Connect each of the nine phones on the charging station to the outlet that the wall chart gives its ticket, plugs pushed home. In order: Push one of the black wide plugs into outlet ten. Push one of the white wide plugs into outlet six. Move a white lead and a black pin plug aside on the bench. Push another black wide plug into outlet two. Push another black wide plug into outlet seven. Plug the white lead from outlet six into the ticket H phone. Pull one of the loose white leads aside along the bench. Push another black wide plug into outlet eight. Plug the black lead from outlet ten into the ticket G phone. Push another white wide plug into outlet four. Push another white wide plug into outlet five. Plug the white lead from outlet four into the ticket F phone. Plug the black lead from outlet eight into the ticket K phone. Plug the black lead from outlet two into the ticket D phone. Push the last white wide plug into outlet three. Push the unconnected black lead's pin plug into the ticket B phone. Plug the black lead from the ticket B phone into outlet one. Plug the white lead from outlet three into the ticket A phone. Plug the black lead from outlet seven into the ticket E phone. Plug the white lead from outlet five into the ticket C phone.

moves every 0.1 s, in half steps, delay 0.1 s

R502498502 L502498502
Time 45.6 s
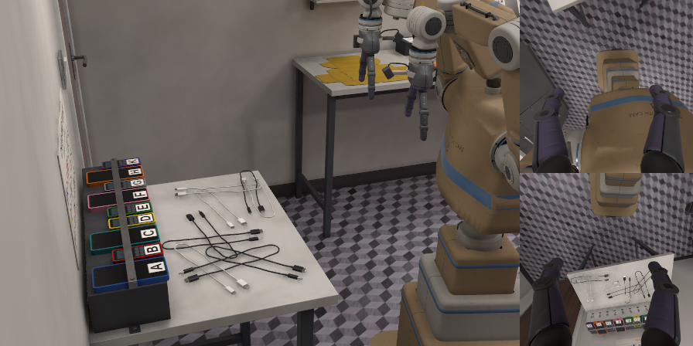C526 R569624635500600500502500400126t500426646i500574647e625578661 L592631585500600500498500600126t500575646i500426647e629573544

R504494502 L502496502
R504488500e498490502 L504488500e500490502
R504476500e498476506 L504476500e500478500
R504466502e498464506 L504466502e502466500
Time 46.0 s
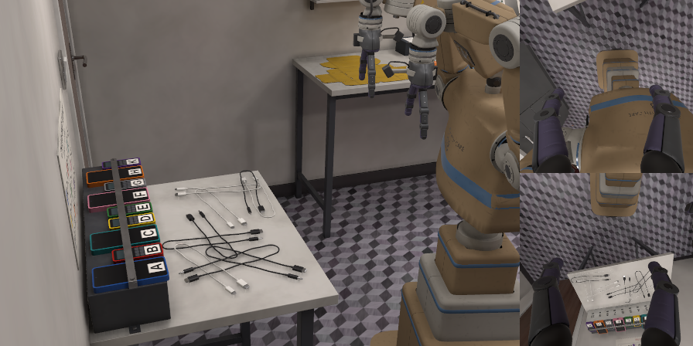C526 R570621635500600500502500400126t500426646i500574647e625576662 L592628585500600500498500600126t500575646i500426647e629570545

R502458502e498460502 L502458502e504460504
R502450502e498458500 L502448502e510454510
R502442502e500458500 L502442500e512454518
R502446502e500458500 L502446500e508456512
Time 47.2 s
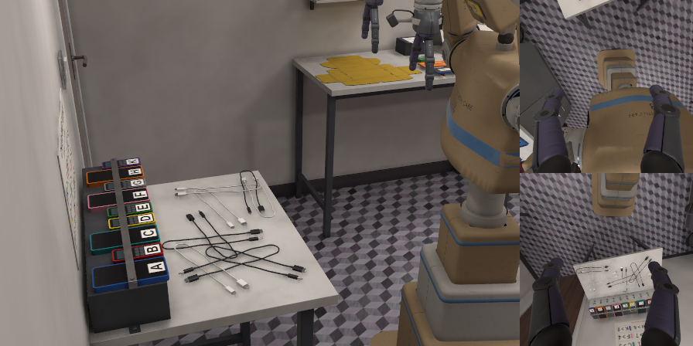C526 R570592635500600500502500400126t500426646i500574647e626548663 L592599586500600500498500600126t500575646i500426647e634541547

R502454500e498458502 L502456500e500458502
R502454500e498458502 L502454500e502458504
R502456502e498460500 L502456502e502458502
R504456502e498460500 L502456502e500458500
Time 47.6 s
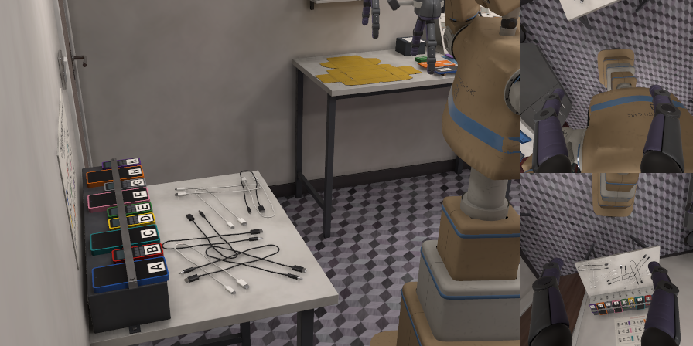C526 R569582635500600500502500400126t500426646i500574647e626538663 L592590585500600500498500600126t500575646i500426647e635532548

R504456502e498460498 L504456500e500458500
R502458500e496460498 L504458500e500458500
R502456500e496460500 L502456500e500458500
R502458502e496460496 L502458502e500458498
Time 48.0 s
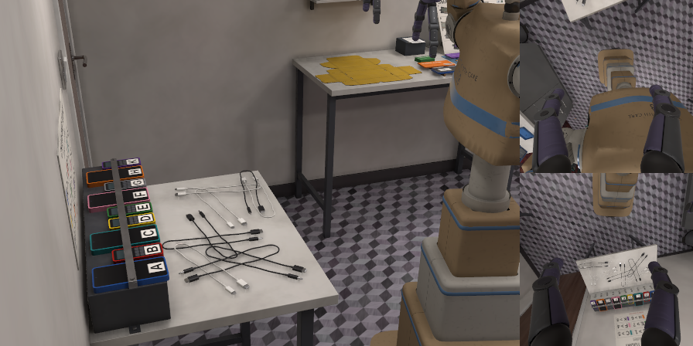C526 R569573635500600500502500400126t500426646i500574647e626529663 L592581585500600500498500600126t500575646i500426647e635523547

R504466502e496458500 L502466502e490460488
R504478502e496470502 L502478502e488472488
R502488500e496486502 L502488500e494488496
Re498500500
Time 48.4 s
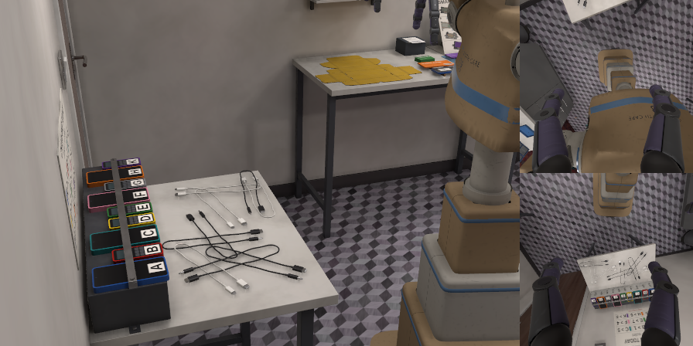C526 R569569635500600500502500400126t500426646i500574647e626523663 L592576585500600500498500600126t500575646i500426647e634517545

hold
hold
hold
R504498502
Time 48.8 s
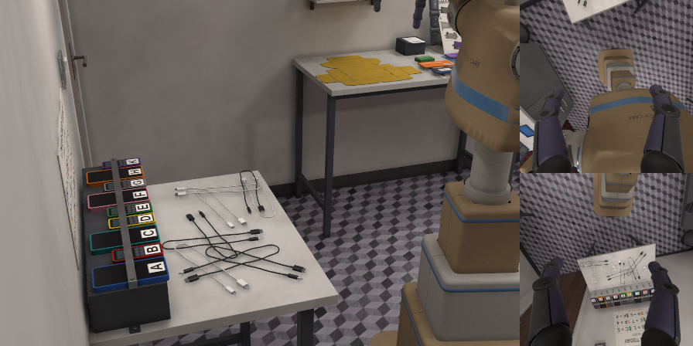C526 R569568635500600500502500400126t500426646i500574647e626523663 L592576585500600500498500600126t500575646i500426647e634517546

B502499502
B506497507
B511494513
B516492518
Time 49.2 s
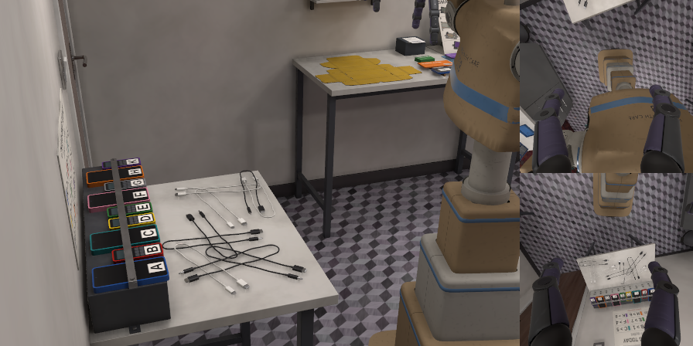C526 R567568634500600500504500400126t500426646i500574647e622523664 L590576585500600500496500600126t500575646i500426647e633517547

B521490524
B527487530
B531484535
B534483539
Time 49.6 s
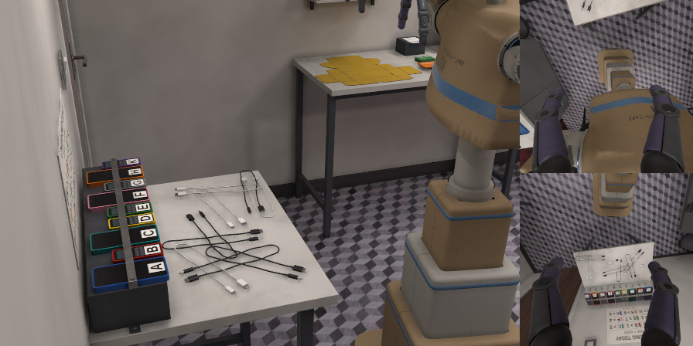C526 R554569632500600500512500401126t500426646i500574647e607523666 L582576585500600500488500599126t500575646i500426647e628517550

B539481544
B541480547
B544479550
B546479552
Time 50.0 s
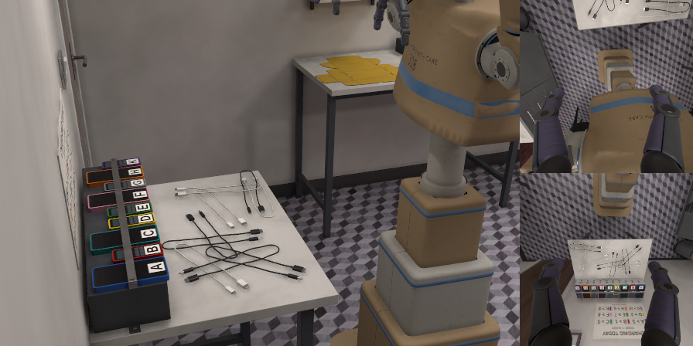C526 R535569625500600500526500403126t500426646i500574647e583523667 L569576583500600500474500596126t500575646i500426647e620517555

B548478554
B549477554
B548477554
B548477554
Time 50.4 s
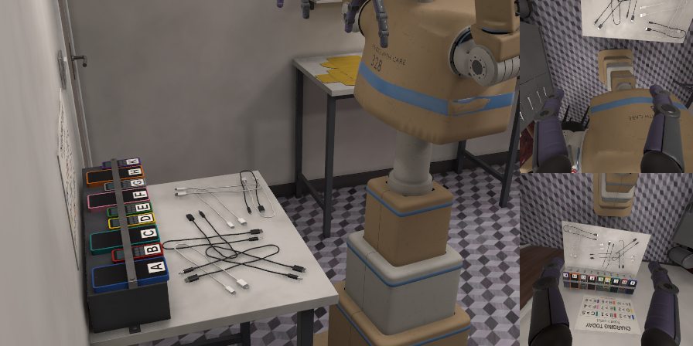C526 R514569614500600500542500409126t500426646i500574647e554523663 L554576578500600500458500591126t500575646i500426647e609517559

B546478552
B544479550
B542480547
B539482543
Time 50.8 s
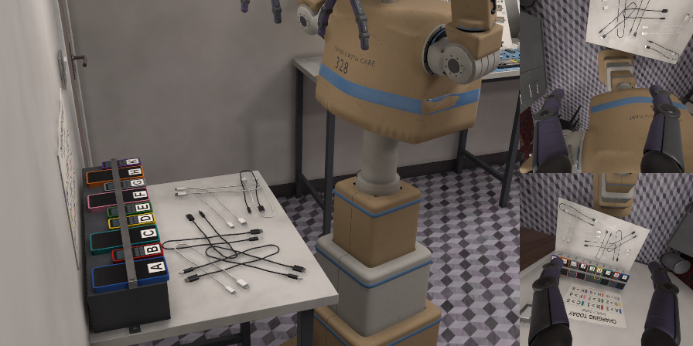C526 R496569602500600500555500416126t500426646i500574647e529523656 L542576572500600500445500583126t500575646i500426647e599517561

B536483540
B532485536
B527487531
B522489525
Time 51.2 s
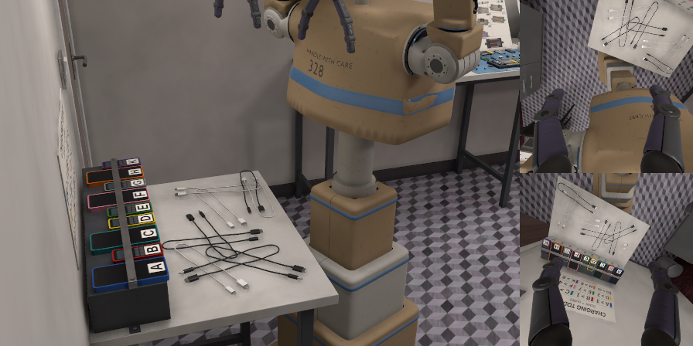C526 R485569590500600500564500423126t500426646i500574647e512523648 L533576565500600500436500577126t500575646i500426647e592517561

B517491520
B511494514
B507496508
hold
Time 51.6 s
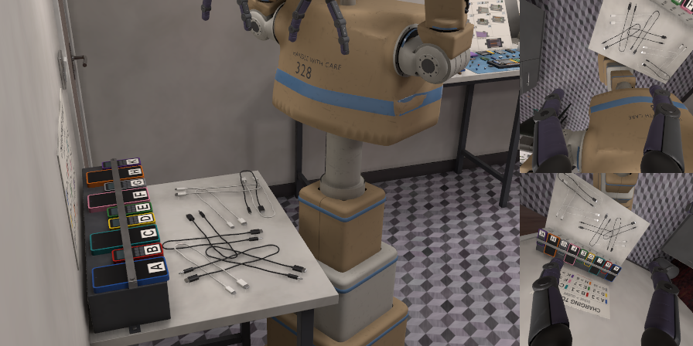C526 R481568586500600500567500426126t500426646i500574647e505523645 L530576563500600500433500574126t500575646i500426647e589517561

hold
hold
hold
hold
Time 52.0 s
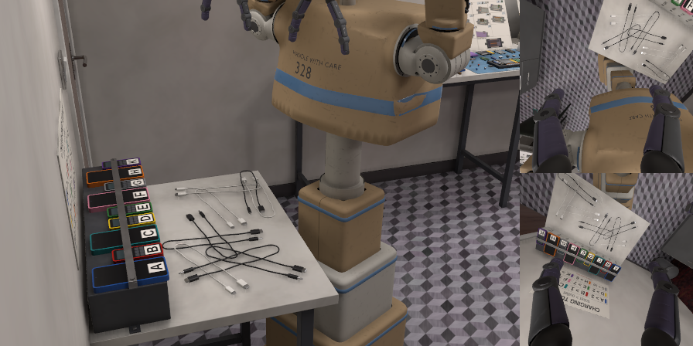C526 R481568585500600500567500426126t500426646i500574647e504523644 L530576563500600500433500574126t500575646i500426647e588517561

hold
hold
hold
hold
hold
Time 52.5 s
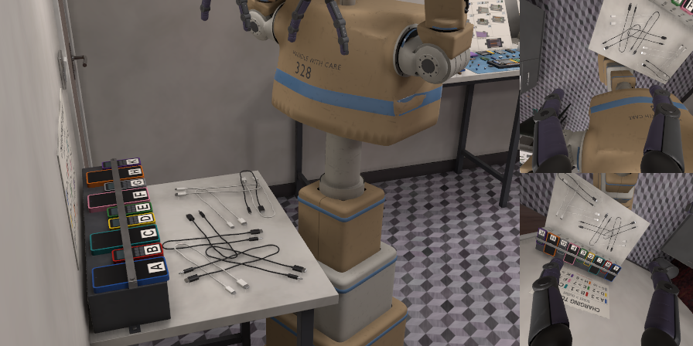C526 R481569585500600500567500426126t500426646i500574647e504523644 L530576563500600500433500574126t500575646i500426647e588517561

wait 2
R500500502
R488508500498508498500
R466524498496522494500
R440546496492536492500e432504505
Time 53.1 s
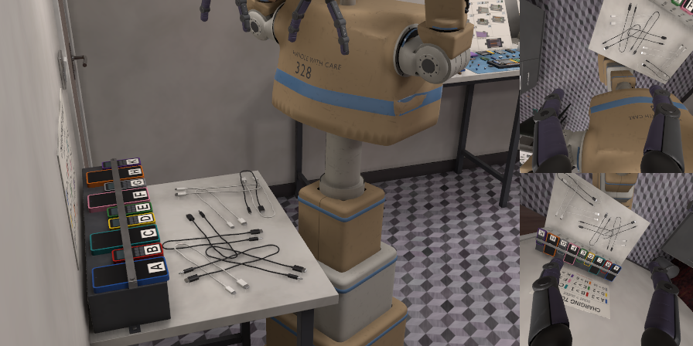C526 R479570585501600499564499423126t500426646i500574647e501523644 L530576563500600500433500574126t500575646i500426647e588517561

R416574497492552490500e404510511
R398598503494566486500e382524515
R390624515496578486500
R386648533500588490500
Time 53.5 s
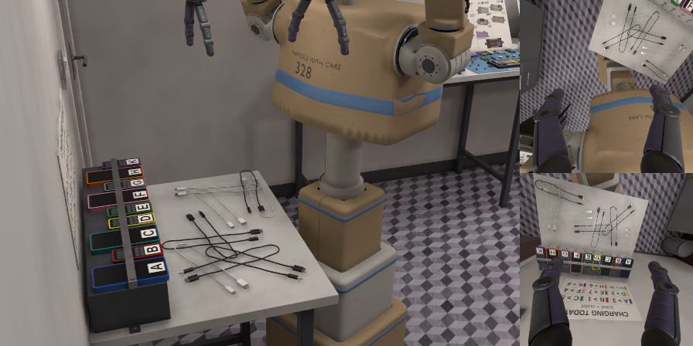C526 R460589584510599493526491404126t500426646i500574647e476528647 L530576563500600500433500574126t500575646i500426647e588517561

R390662557506594492500
R399672577510596496500
R415670595514592500500e386604557
R431658607516588506500e404610563
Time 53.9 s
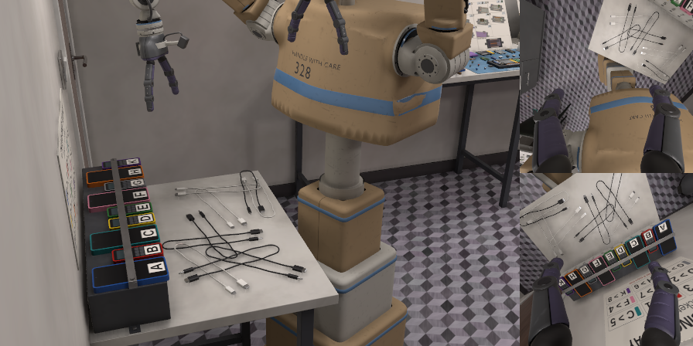C526 R436625597510599492458497409126t500426646i500574647e448548657 L530576563500600500433500574126t500575646i500426647e589517561

R447634610516576510500e430600563
R463610604514562510500e452584558
R475584588512550510500e468568548
R486554564510534510500e480550534
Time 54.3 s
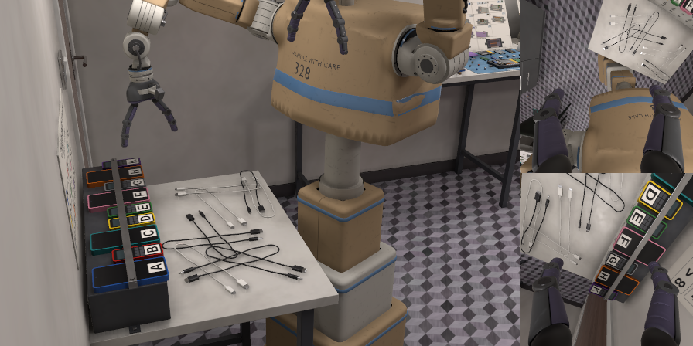C526 R425653620502600500418502443126t500426646i500574647e436566670 L530576563500600500433500574126t500575646i500426647e589517561

R494526536506518506500e492524514
R500508514e498508504
R502498502500502502500
hold
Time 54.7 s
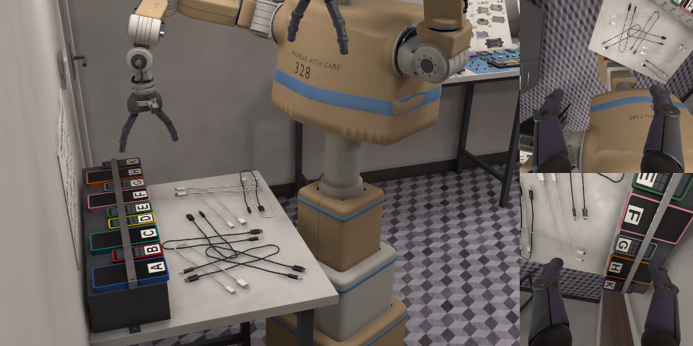C526 R423659626499600503411500454126t500426646i500574647e434569673 L530576563500600500433500574126t500575646i500426647e589517561

hold
hold
hold
R506494500
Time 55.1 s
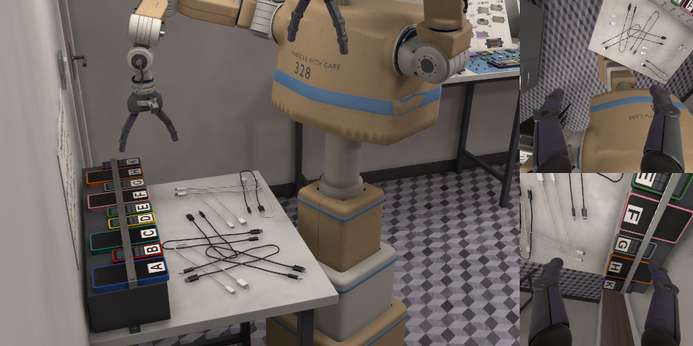C526 R423659626499600503411500454126t500426646i500574647e434569673 L530576563500600500433500574126t500575646i500426647e588517561

R506494498
hold
R504496500
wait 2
R514516496t500512500i500488500
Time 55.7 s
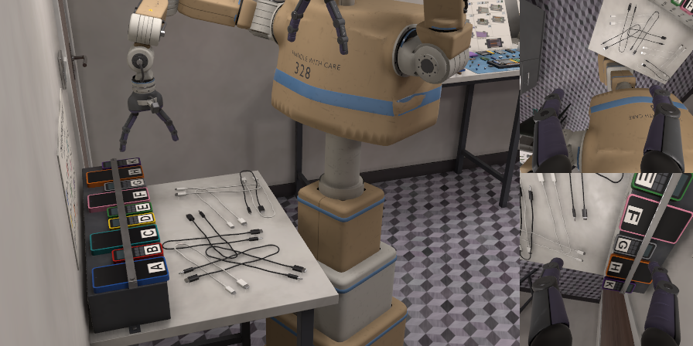C526 R423658626499600503411500454126t500426646i500574647e435569673 L530576563500600500433500574126t500575646i500426647e588517561

R528536492
R540558486t500511500i500489500
R550574482t500507499i500490499
R556582480t500506500i500489500
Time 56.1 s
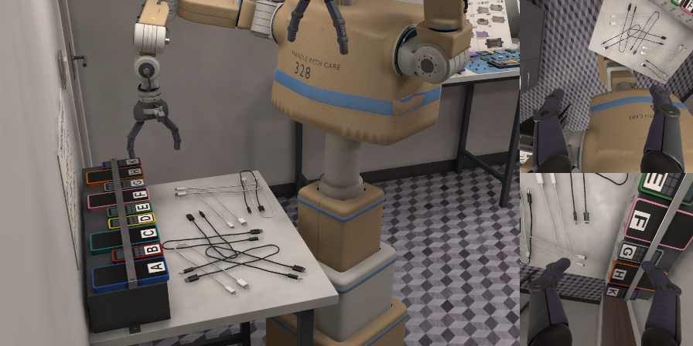C526 R429669624499600503411500454107t500438646i500561647e433576669 L530576563500600500433500574126t500575646i500426647e588517561

R558580482t500506500i500489500
R562584480t500506500i500488500
R560578480500498500500t500507500i500489496e506570462
R556572482t500507500i500489493e510576466 Le496500498
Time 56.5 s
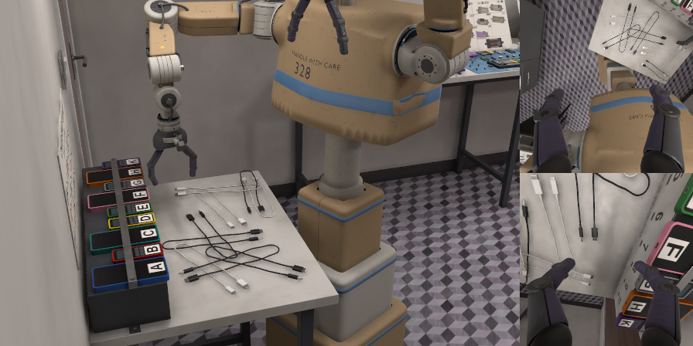C526 R441687620499600504411500454085t500446646i500548647e434590660 L530576563500600500433500574126t500575646i500426647e588517562

R546562486t500508500i500487485e512570478
R532552490t500508498i500488487
R516536496t500508495i500489491
R508518498t500508491i500490496
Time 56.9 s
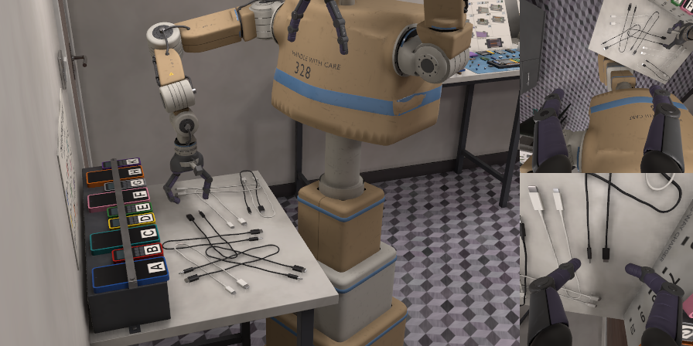C526 R450701617499600504411501454059t500456645i500531633e436601656 L530576563500600500433500574126t500575646i500426647e588517561

Rt500510488i500490499
Rt500511489i500487500
R502496502t500509492i500495500
Rt500507496i500495500
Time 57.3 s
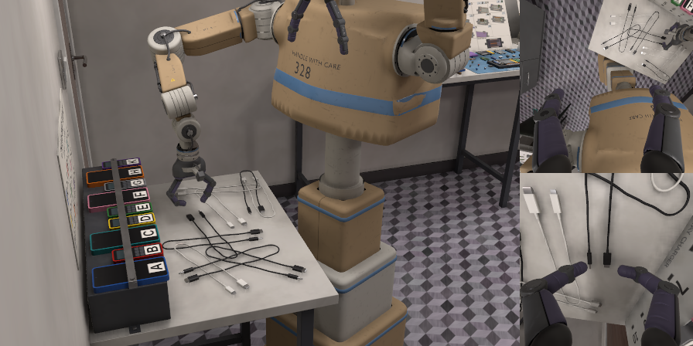C526 R450702617499600504411500454034t500468632i500519631e436602656 L530576563500600500433500574126t500575646i500426647e588517561

Rt500506499i500497500
Rt500505500
Rt500508500
Rt500506500
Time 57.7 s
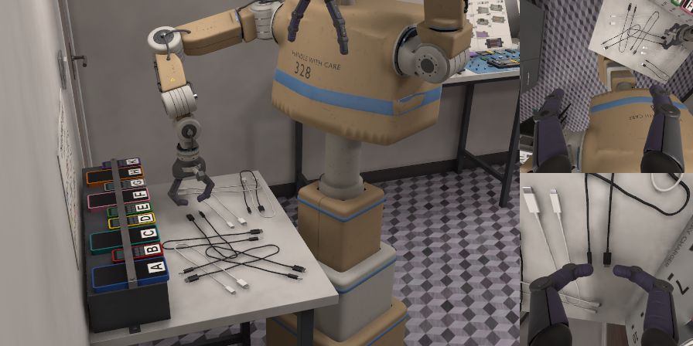C526 R450702617499600503411500454024t500476630i500516631e436602656 L530576563500600500433500574126t500575646i500426647e588517561

Rt500505500
Rt500504500
R502500500500502500500t500504500
R502518496500508500500t500501499i500495498
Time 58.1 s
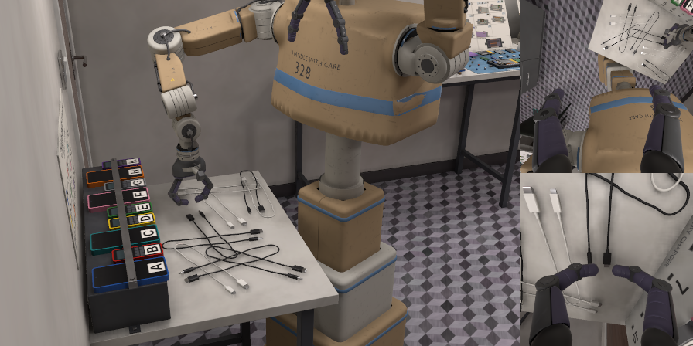C526 R450702617499600503411500454017t500482630i500515631e436602656 L530576563500600500433500574126t500575646i500426647e588517561

R504536490500514498500t500502500i500499500
R504544492502516498500t500501500
R504542494500514500500e514542494
R502532498e512538500
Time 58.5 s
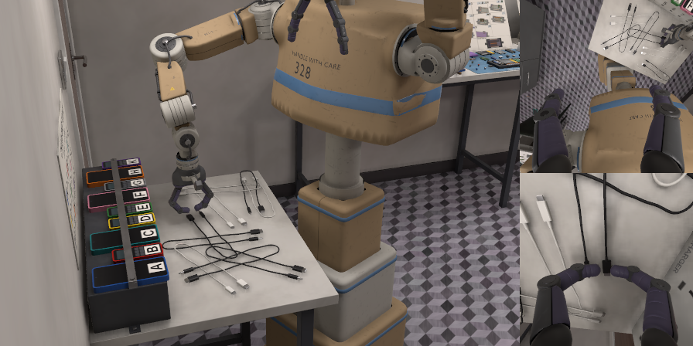C526 R450711615500600505407502463013t500484630i500514631e439609654 L530576563500600500433500574126t500575646i500426647e588517561

R502520500500502500500i500501500
R502508500
hold
R502498502
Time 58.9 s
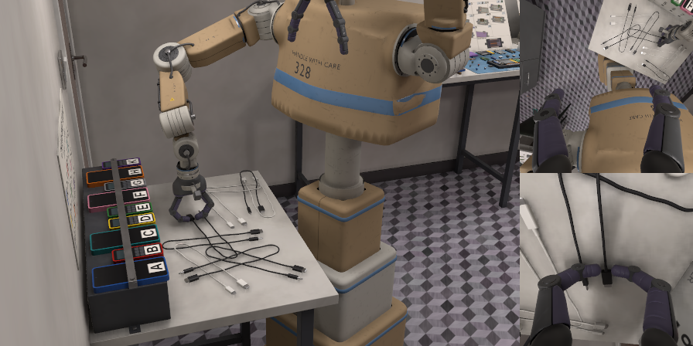C526 R450715615501600505406502465013t500485630i500515631e440612654 L530576563500600500433500574126t500575646i500426647e588517561

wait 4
R502498500
hold
hold
R502498500
R502500500
Rt500505500i500495500
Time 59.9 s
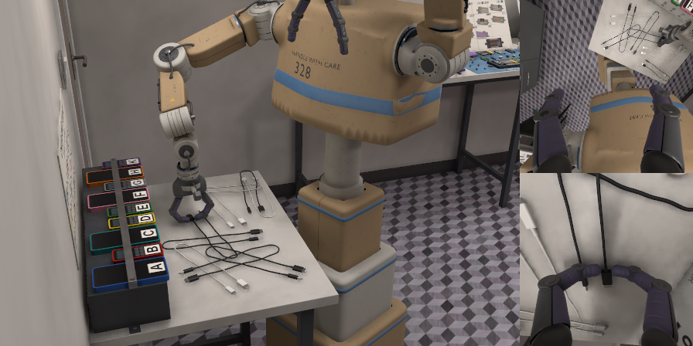C526 R450715615501600504406502465014t500485630i500515631e440613654 L530576563500600500433500574126t500575646i500426647e588517561

hold
Ri500495500
Rt500504500i500495500
Ri500495500
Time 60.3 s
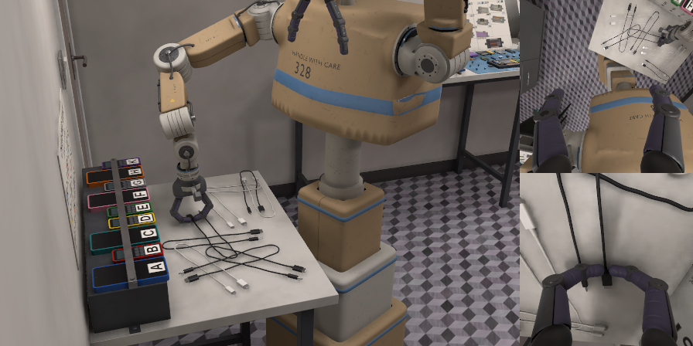C526 R450716615501600504406502465004t500489630i500510631e440613654 L530576563500600500433500574126t500575646i500426647e588517561

Rt500503500i500495500
Rt500504500i500496500
R502498500t500502498i500495497
R502500502t500508493i500486489
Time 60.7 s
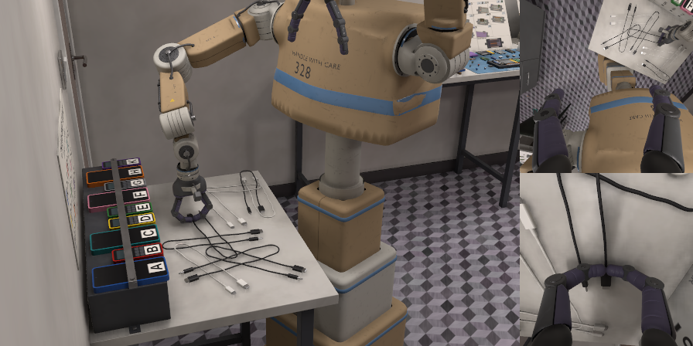C526 R450715615501600504406502465000t500492631i500507632e440613654 L530576563500600500433500574126t500575646i500426647e588517561

Rt500514488i500477481
Rt500516488i500476480
Ri500475480
Rt500516488
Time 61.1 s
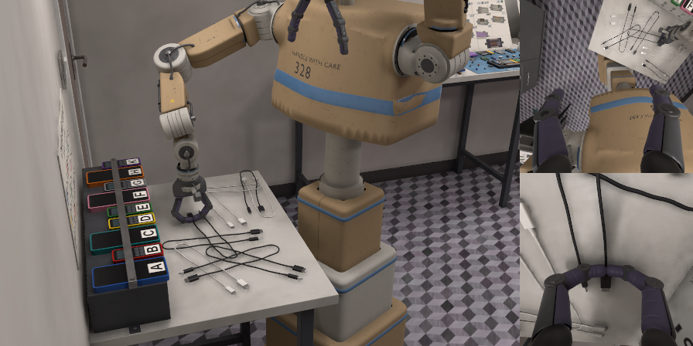C526 R450716615501600504406502465000t500492630i500507631e440613654 L530576563500600500433500574126t500575646i500426647e588517561

R504498500
hold
R502498500
R502500500
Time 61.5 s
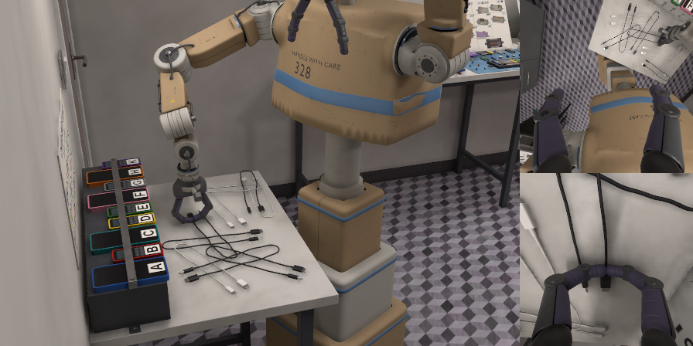C526 R450716615501600504406502465000t500492630i500507631e440613654 L530576563500600500433500574126t500575646i500426647e588517561

hold
R502498500
hold
hold
hold
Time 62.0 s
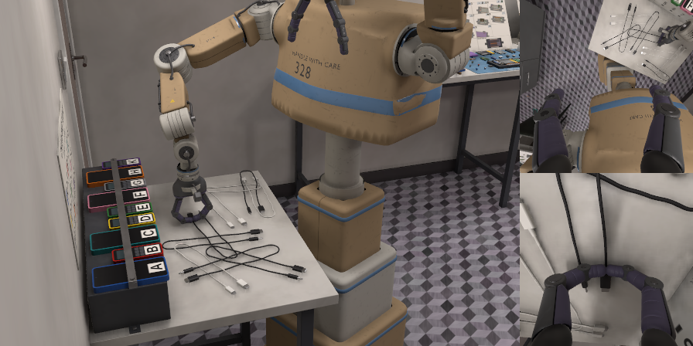C526 R450716615501600504406502465000t500492630i500507631e440613654 L530576563500600500433500574126t500575646i500426647e588517561

R504486498
R504474496500498500500
R500464502500490500500
R496456512500480500500
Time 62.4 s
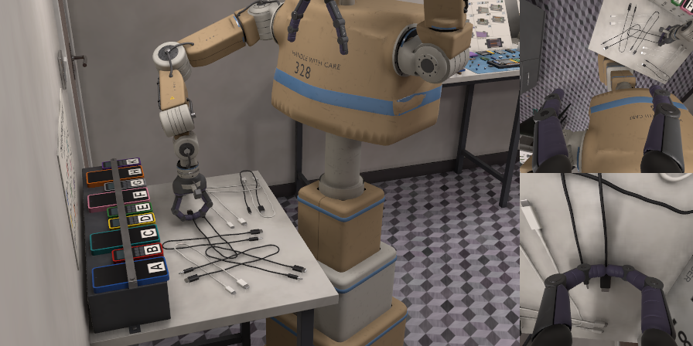C526 R450712615501600504408502462000t500492630i500507631e439610654 L530576563500600500433500574126t500575646i500426647e588517561

R486454534500464500500
R476454552500452500500
R474462560500446500500
R474474560500444500500e484466554
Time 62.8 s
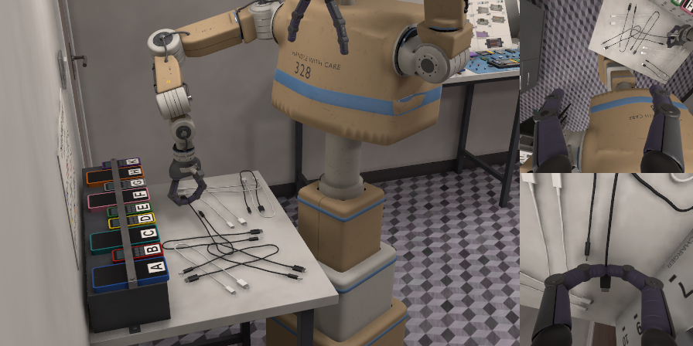C526 R446703624499600503425502434000t500492630i500507631e435603665 L530576563500600500433500574126t500575646i500426647e588517561

R472482558500442500500
R472488558500442500500
R472494556500442500500
R472500556500444500500
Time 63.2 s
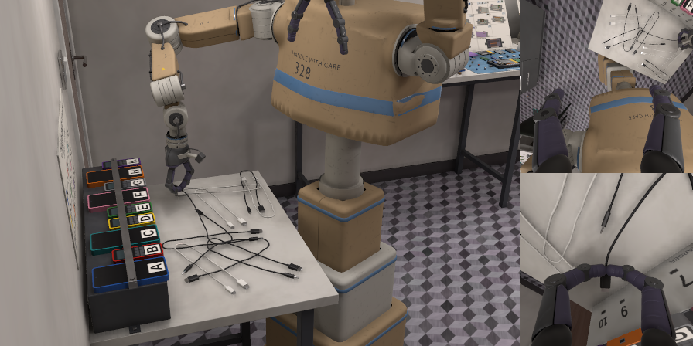C526 R439701637498600502460501409000t500492630i500507631e433598677 L530576563500600500433500574126t500575646i500426647e588517561

R472506556500444500500
R470510556498444502500
R466516558498444502500e506492546
R464520556500446500500e508500540
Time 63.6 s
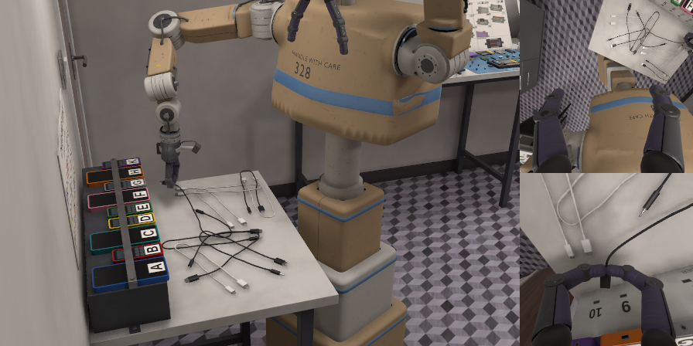C526 R431704649497600500500500400000t500492630i500507631e433597689 L530576563500600500433500574126t500575646i500426647e588517561

R462522546500454500500e510514536
R466520532500466500500e506514518
R472512516500478502500
R478502502500490502500
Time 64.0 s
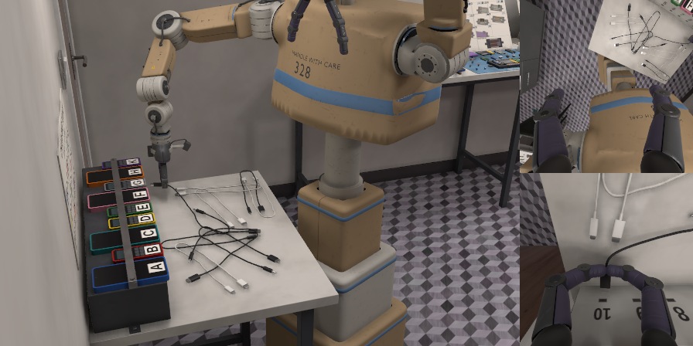C526 R423708656497600499527500404000t500492630i500507631e435599694 L530576563500600500433500574126t500575646i500426647e588517561

R490498498
R498496498
hold
hold
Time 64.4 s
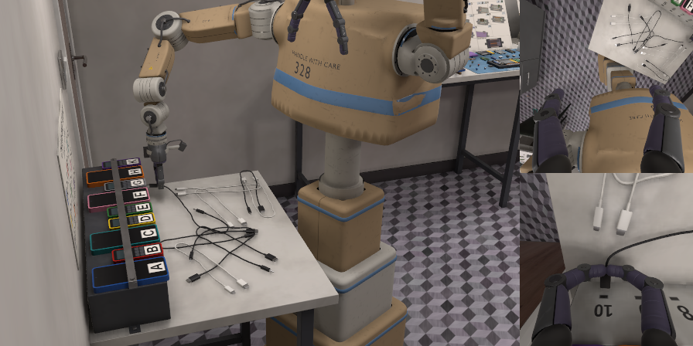C526 R421708656497600499528500404000t500492630i500507631e435599693 L530576563500600500433500574126t500575646i500426647e589517561

hold
hold
R502496500500498500500
hold
hold
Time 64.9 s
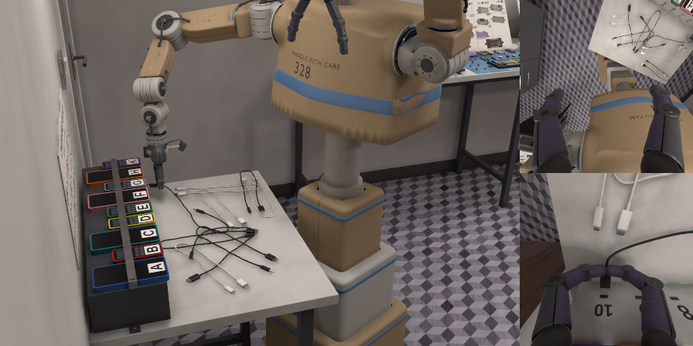C526 R421708656497600499529500404000t500492630i500507631e434599693 L530576563500600500433500574126t500575646i500426647e588517561

hold
R500498500
R496498500
R492498500
